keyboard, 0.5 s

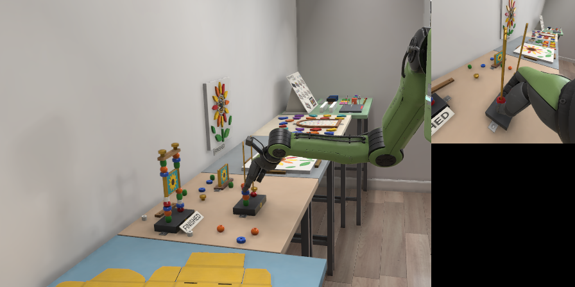R 69 466 1393, -49 87 5, 11 1 99, 9, tips 16 29 124, 15 63 126, 7 44 68, -10 42 60. Base. Camera 554, -1 22 97, 100 6 0

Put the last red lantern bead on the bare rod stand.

> d19 r42 s15 i1 e4 l1 z8 thumb 0 -9 1 index 0 10 1 middle 0 0 2 ring 0 -1 1
